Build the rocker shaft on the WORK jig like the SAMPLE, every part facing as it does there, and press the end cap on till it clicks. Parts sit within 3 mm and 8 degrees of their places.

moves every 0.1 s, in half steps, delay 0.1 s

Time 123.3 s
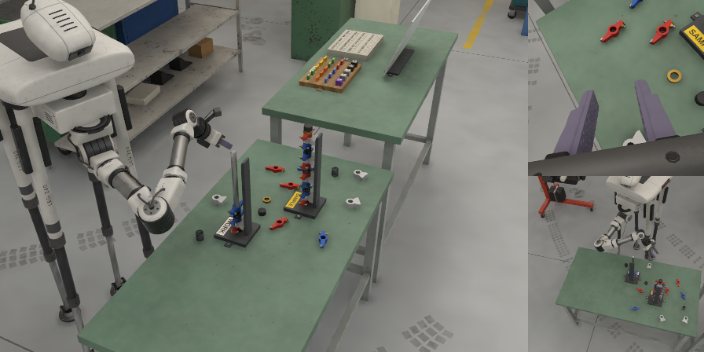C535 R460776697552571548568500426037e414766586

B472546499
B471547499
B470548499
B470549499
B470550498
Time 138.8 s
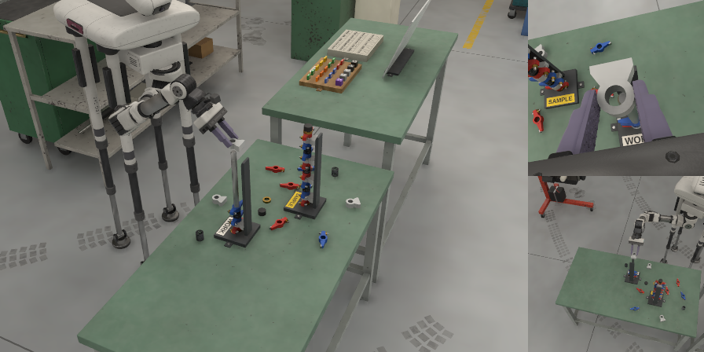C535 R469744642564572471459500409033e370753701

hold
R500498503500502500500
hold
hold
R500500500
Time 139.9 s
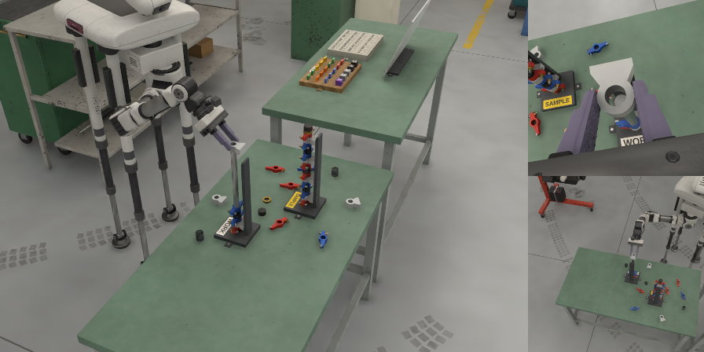C535 R470746642563572470457500410033e370753701

R500530500
R500548500
R500572503
R499590501
R500604500
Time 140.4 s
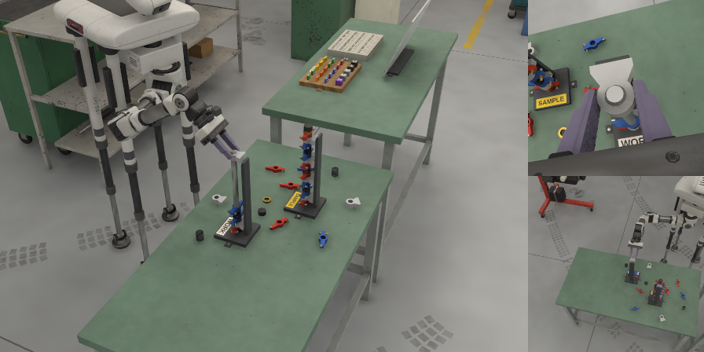C535 R470755641563571469457499410033e368760701

R500608500
R500606500
R499606501
R499604501
R500600500
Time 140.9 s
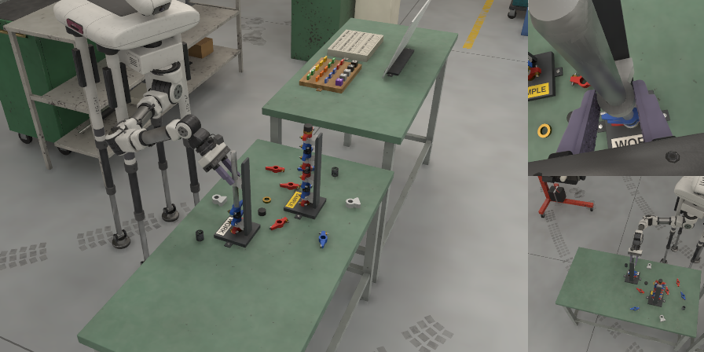C535 R470781642563571470457500410033e363776703

R500584500
R500564500
R499540501
R500522500
R500510500500500500510
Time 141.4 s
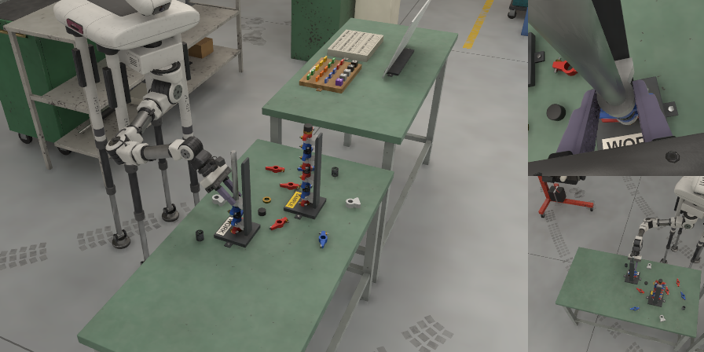C535 R470800642563571470457500410033e361786706

R500504500500500500508
R500502500
hold
hold
hold
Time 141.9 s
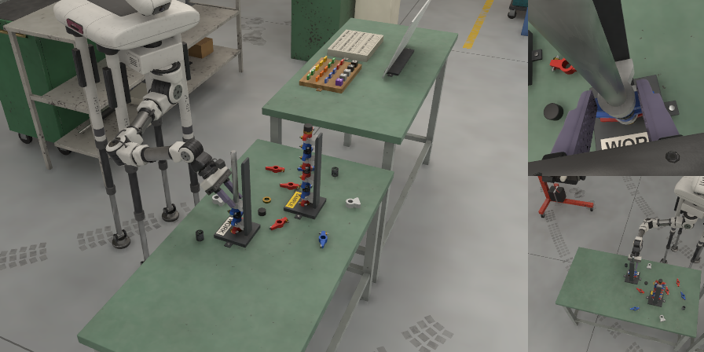C535 R470802642563571470457500410041e360787706

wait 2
R496486502
R490472505
R475468512
R457476523500500500503e465504517
R442486531
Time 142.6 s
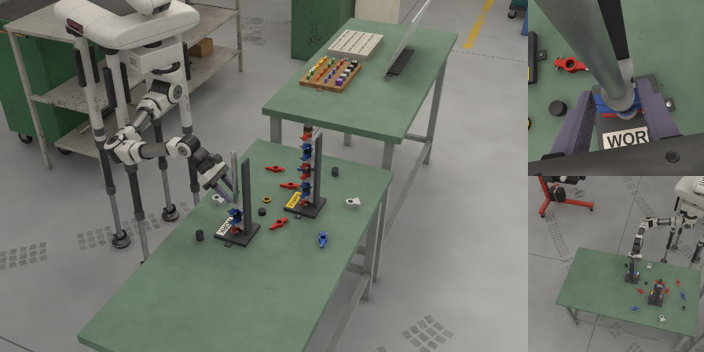C535 R467797644563571470457500410041e359785706

R440492535
R460500537500498500500
R488506543
R516514559500496500500
R534520575501494501500
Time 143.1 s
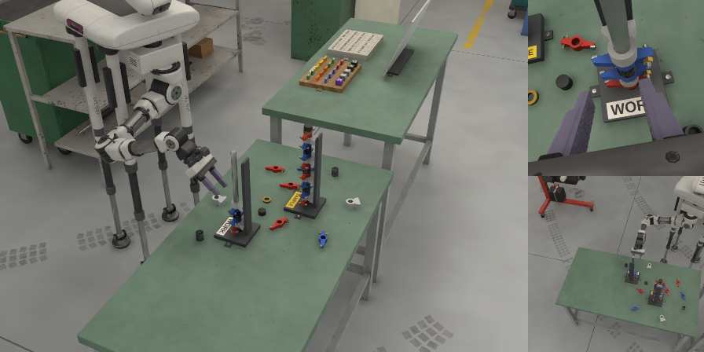C535 R458796653564571470458500409044e349789713

R549524592500492500500
R555528600500490500500
R558528605500488500500
R558528608501486501500
R558528608501482501500
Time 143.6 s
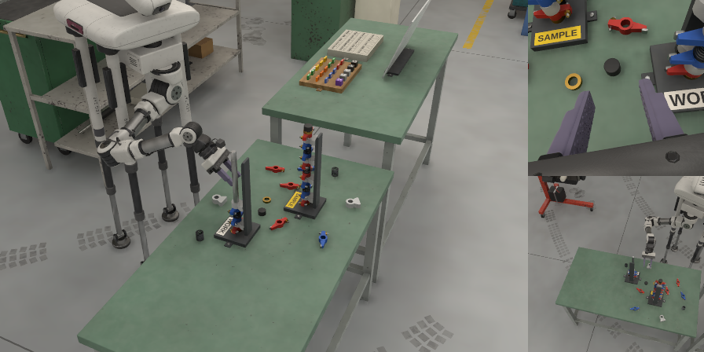C535 R470802677566571475465499406044e350793714

R558530608500480500500
R558530608501476499500
R557528610501474499500
R557528610500472500500
R558530611500470500500
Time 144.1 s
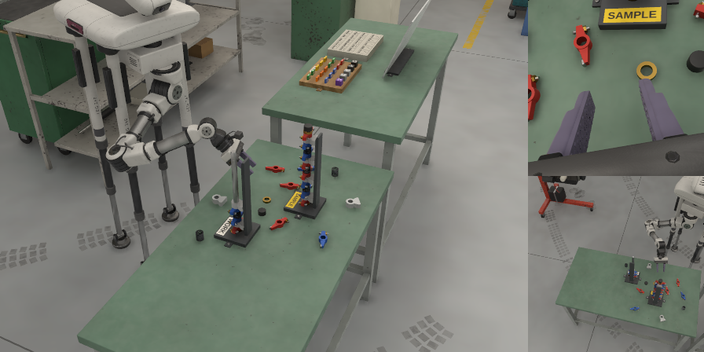C535 R484809704570571488484500401044e357798711

R558530611500468500500
R557528607500466500500
R552528600500466500500
R547528585501470501500
R541538559501478501500e548524498
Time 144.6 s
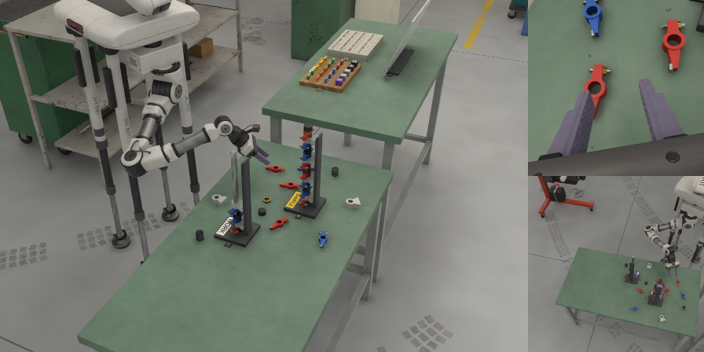C535 R498817731570571508512499401044e372801707

R534546534500488500500e533530506
R525546517
R517534508500498500500
R509520502
hold
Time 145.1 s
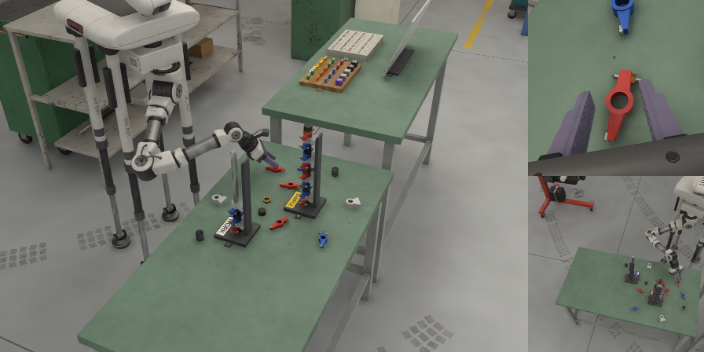C535 R505826738569571514520500402044e380807708

hold
hold
hold
R503506500500504500500
R507512501500506500500
R509518502
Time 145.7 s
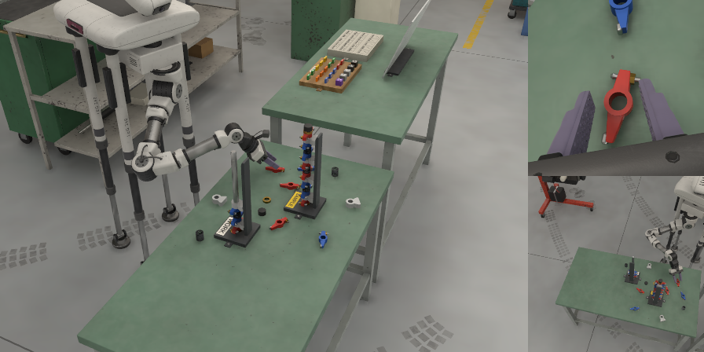C535 R505827738569571513518500402044e380807708

R504520501500504500500
R500520500
R500518500500500500460
R501512499500500500460
R501506499500500500460
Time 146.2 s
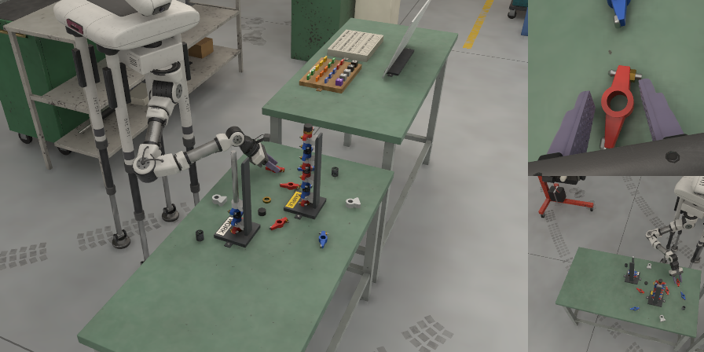C535 R506832738569571512517500401044e380810709

R500502500500500500460
hold
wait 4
R500484500
R499466499
R498442496499502499500
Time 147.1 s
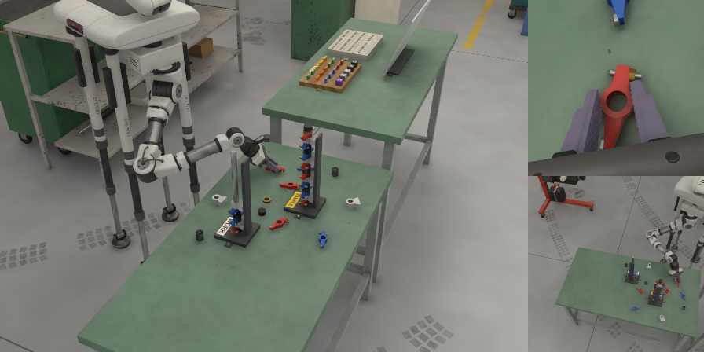C535 R506832738569571512516500401029e380810709

R495430490501506499500
R491428475501516499500
R484436458500526500500
R479440446499536499500
R476438437500540500500
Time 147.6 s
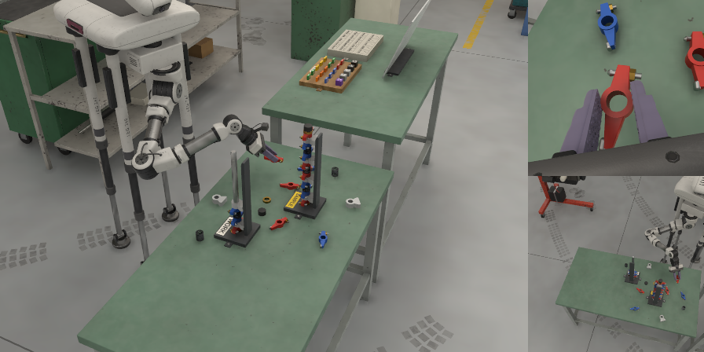C535 R504816733570571505506500400029e381803706

R475436433500542500500
R475434433500542500500
R473436435499542499500
R473436435500542500500
R475436433500542500500
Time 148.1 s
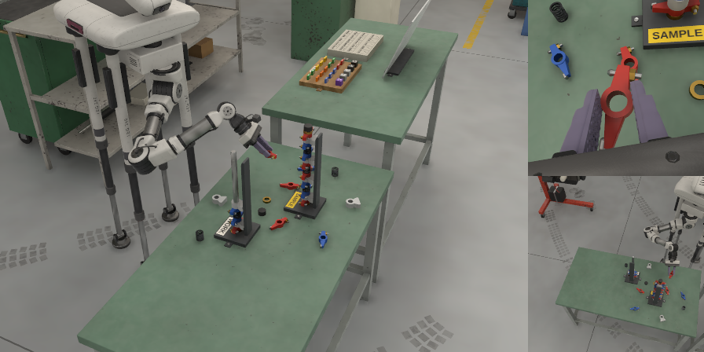C535 R498800717568571480471500404029e380795703

R475434433500542500500
R473434435497542500500
R473434435499542501500
R473436435500542500500
R472436433500542500500
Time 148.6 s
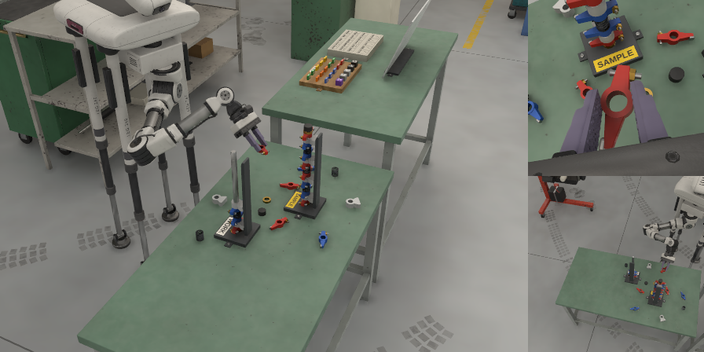C535 R492784700555571456439499421029e383782699

R472436433499542499500
R473434435499542499500e500412494
R473436435500542500500e489384500
R471434435499542501500e485374508
R472436436500540500500e491382516
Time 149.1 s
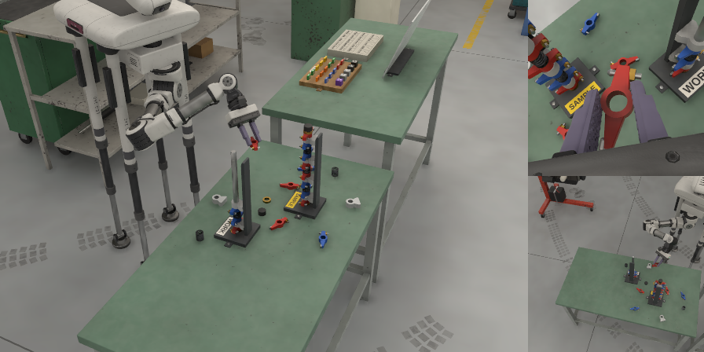C535 R485768683536571439414500448029e384762697

R472434436500542500500e499388521
R472432436500542500500e511408521
R472434436499542499500
R472436436499540499500
R474440437499538501500
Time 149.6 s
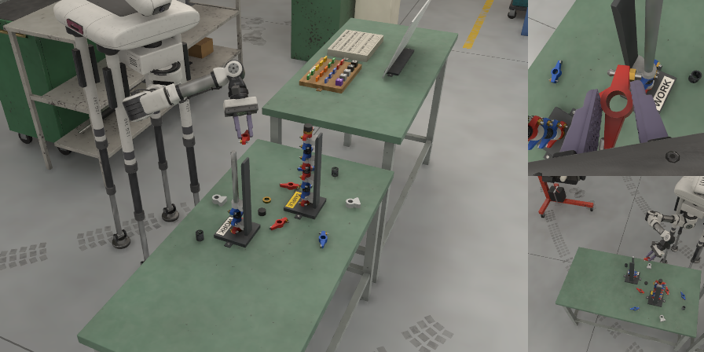C535 R477752667512571431402499482029e385738702

R473452435499534501500
R475468430499526501500
R475488427499516499500
R479502431499508499500
R485510445
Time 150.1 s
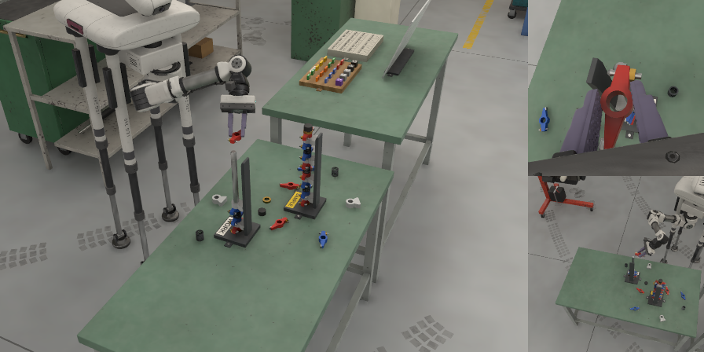C535 R471742650493571430400499508029e391731704

R490510461
R495504482
R498502493
hold
hold
